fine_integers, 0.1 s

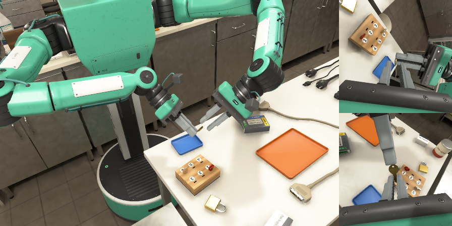R 591 80 123, 60 43 -67, 76 -57 31, 7. L 610 122 151, -25 -70 -67, -60 -44 67, 19. Camera 1091 -171 627, -74 28 -61, 41 91 -10
59131,8042,12332,-24253,-14146,-12367,743,61027,12175,15061,21407,-8673,475,1902

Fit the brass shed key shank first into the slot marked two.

59116,8026,12336,-24250,-14144,-12369,468,60644,10895,13956,21391,-8732,505,1602
